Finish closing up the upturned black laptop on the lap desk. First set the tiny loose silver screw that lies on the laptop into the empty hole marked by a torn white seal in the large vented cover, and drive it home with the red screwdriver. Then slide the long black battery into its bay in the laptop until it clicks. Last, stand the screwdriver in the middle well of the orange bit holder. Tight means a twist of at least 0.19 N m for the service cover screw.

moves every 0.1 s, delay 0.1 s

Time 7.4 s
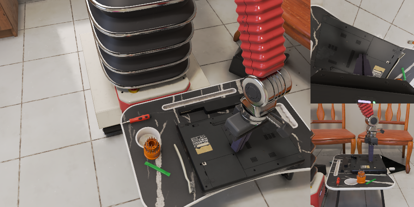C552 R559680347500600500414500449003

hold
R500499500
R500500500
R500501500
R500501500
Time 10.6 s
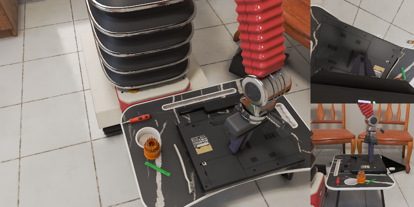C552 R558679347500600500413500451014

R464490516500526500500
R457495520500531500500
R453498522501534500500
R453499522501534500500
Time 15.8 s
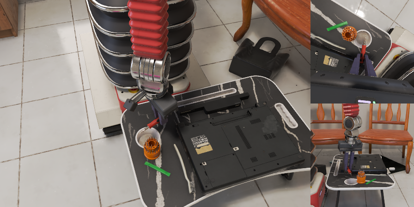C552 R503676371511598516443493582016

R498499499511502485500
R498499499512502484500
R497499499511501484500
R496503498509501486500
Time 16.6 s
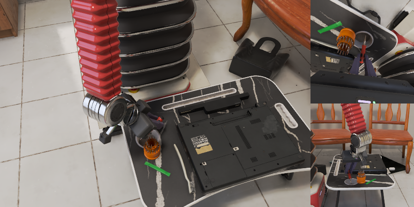C552 R500680369543582538442493581016

R493503496
R492496494496500505500
R491491493493500510500
R489488490490499514500
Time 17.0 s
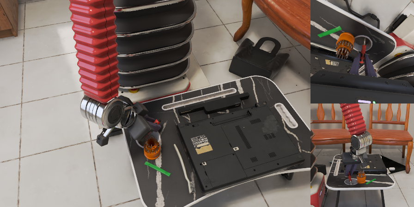C552 R498681368540584536442493581017

R487487489489498516500
R486488488489498516500
R486488489489498516500
R486491490490499514500
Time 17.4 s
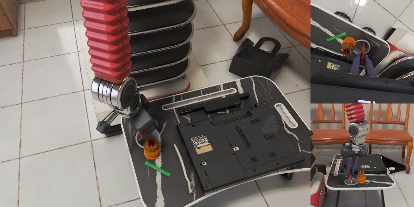C552 R493677364522595524442493581017

R487492490491499513500
R487494491492499512500
R489495491493499511500
R490497493494499509500
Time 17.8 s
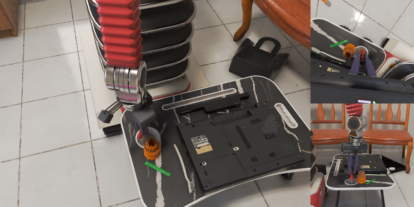C552 R488674360506599512442493581017

R491497493495499508500
R493498495496499506500
R496499497497500504500
R498499498
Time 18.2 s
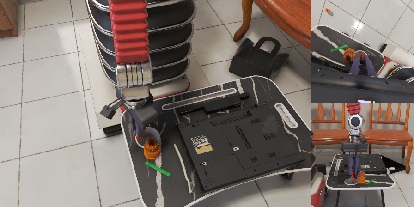C552 R485674358497600506442493581017

hold
R500498500
R502496502
hold
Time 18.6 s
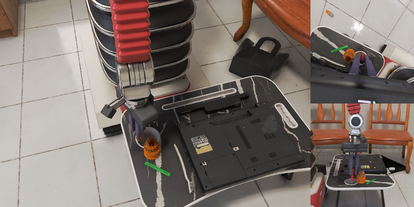C552 R484674357496600505442493581017

hold
hold
R497500499
R494500497
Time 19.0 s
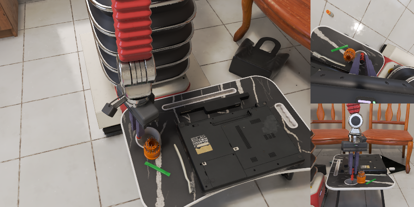C552 R485673358496600505442493581017

R494500497
R497499498500500500500
R500498501
R503496502
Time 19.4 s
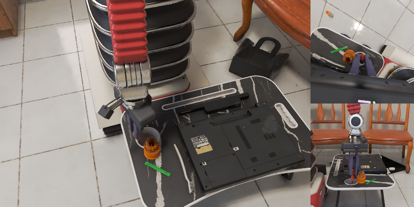C552 R483674357496600506442493581017

hold
hold
hold
R500493500500500500490
R500484500
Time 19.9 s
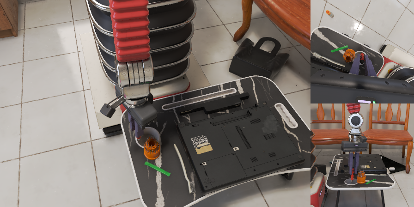C552 R484673357496600506442493581017

R500469500
R500457500
R504449499500498500500
R510449499501494499500
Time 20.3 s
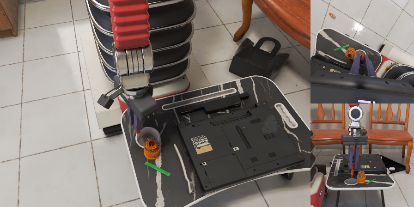C552 R484662357496600505442493581016

R521465497501488499500
R530483496501484499500
R534496496500481499500
R535498495500480499500
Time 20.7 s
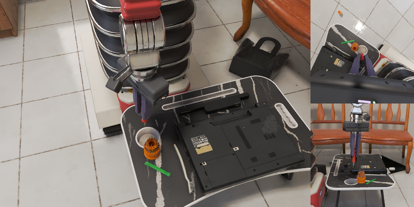C552 R491648356496600505431493572016

R535499495500480498500
R535499495500481498500
R535499495499481498500
R535499495499480499500
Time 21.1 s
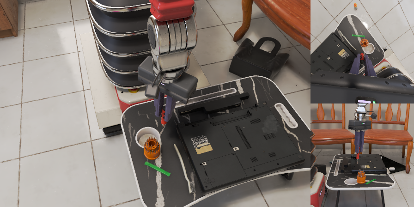C552 R505648354497600504414495550016

R535499495499480499500
R535498495500481498500
R535498495500481498500
R535498495500480499500
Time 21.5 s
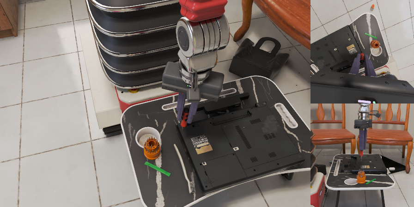C552 R520648352497600502403497525016

R535499495500480499500
R535499495500481499500
R534499495499481498500
R535499496499480498500
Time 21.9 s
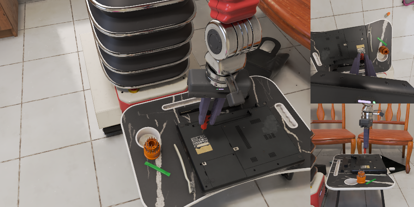C552 R534648350498600502400498497016

R535498495499480498500
R535498495500481499500
R534498495500481499500
R532500495499482499500
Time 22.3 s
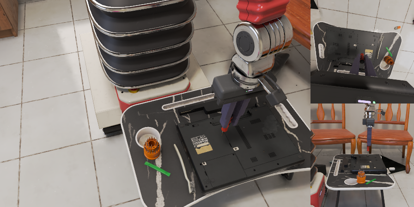C552 R548648348499600501405500470016

R526506496499486499500
R518513498499490499500
R509521499500495499500
R504524499
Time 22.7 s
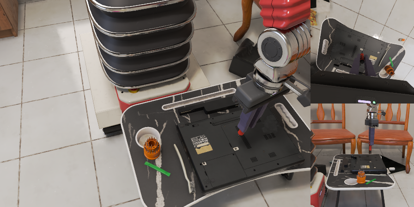C552 R559651346500600500413500451016

R501522500
R500517500
R500509500
hold
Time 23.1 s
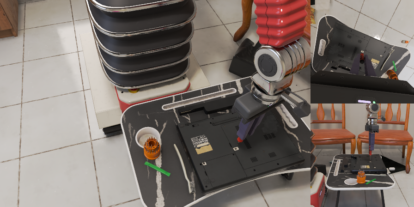C552 R560660346500600500414501450016

hold
hold
hold
R499501499
R499503499500496501500
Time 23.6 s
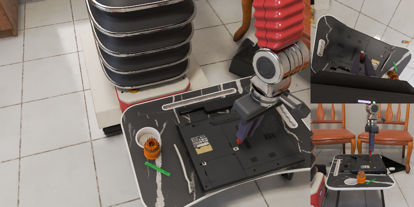C552 R560661346501600500414501450016

R500502500499479501500
R501500501499461500500
R501499502500451500500
R501499502500449500500
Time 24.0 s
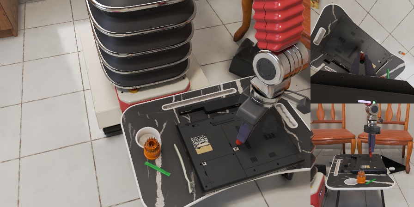C552 R560662346500600500437500422016

R501498502500449500500
R500498503500449500500
R500498502500449500500
R500499502499448500500
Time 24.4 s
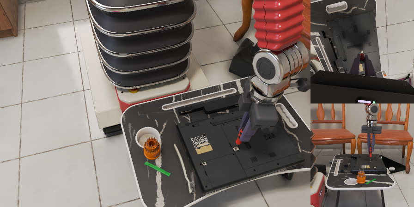C552 R560662347500600500504500400016

R499499502499448500500
R499498502500449500500
R498498502500449501500
R498499501500449501500
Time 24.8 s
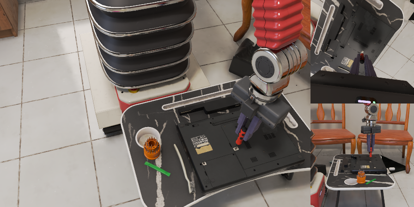C552 R560662348500600500569500427016

R498499502500448500500
R498499501500448500500
R498498500500449500500
R498499500500451500500
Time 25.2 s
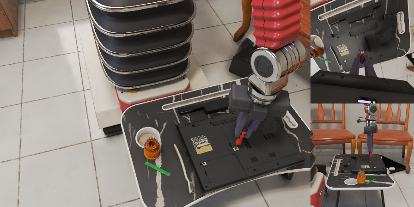C552 R559662348500600500600500492016

R498499500500467500500
R499499500500485500500
hold
R500498500
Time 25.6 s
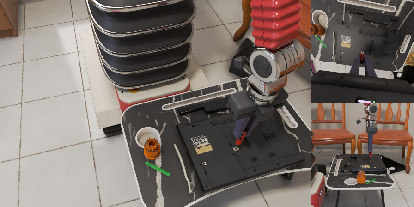C552 R558662348500600500595500530016

hold
R500500500
R500503501
R501504501500509500500
R502502501500528500500
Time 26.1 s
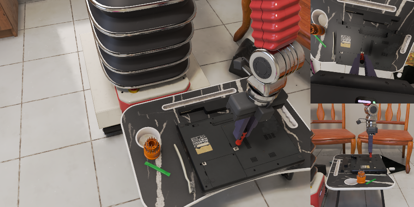C552 R558663348500600500596500529016

R502501501500544499500
R502501500499551499500
R502501500500552499500
R502501500500552500500
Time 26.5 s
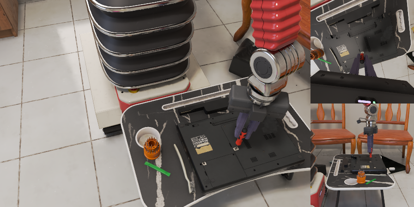C552 R559663348500600500596500471016

R502501499500552500500
R501501499500552500500
R501501499500552499500
R501501499500552500500
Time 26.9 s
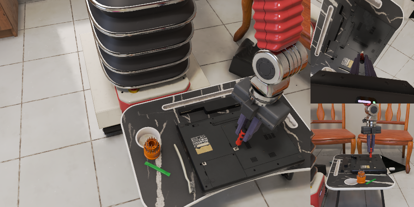C552 R560663347500600500552500415016

R500501498500552500500
R500501498500552500500
R499501499500552499500
R499501499500552500500
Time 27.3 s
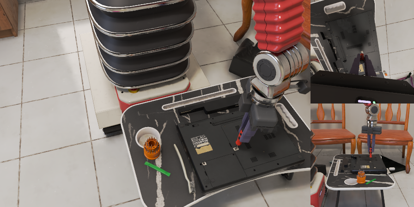C552 R560663347500600500483500402016

R499501499500552500500
R499501499500552500500
R498501499500552499500
R498501500500552499500
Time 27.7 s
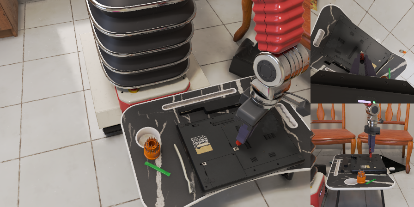C552 R560663346499600500422500438016

R498501500500552499500
R498501500500552500500
R497501501500552500500
R497501501500552500500
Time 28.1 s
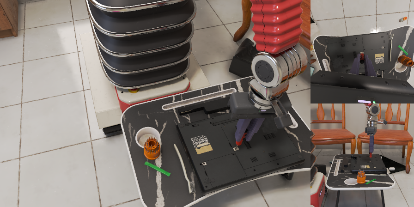C552 R559663346500600500400500505016

R497501502500552499500
R498501502500552499500
R498501502500552500500
R499501502500552500500
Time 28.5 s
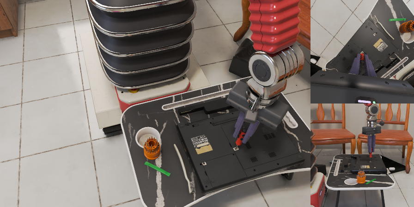C552 R558663346500600500429500570016

R499501502500552500500
R499501503500552499500
R499501503500552499500
R500501503500552499500
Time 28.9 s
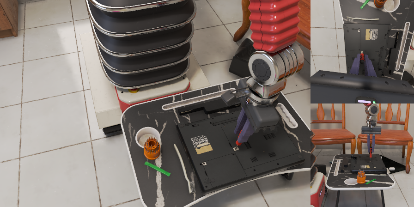C552 R558663347500600500493500600016

R500501503500552500500
R501501503500552500500
R501501502500546500500
R501498501500528500500
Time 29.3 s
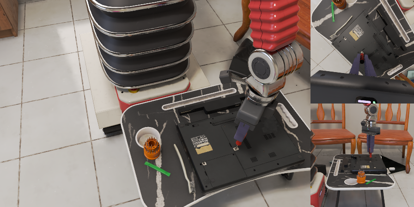C552 R558663348500600500561500579016

R500496500500504500500
R499496499500477500500
R499497498500459500500
R499498498500450500500
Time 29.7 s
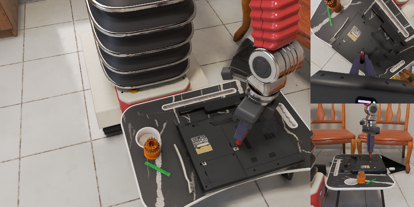C552 R558662347500600500556500583016

R499499498500449500500
R499499499500449500500
R500499499500449500500
R501498498500448500500
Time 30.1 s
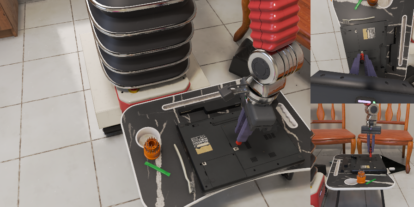C552 R558663347500600500488500599016

R501498498500448500500
R501498498500449501500
R501499499500449501500
R502499499500448500500
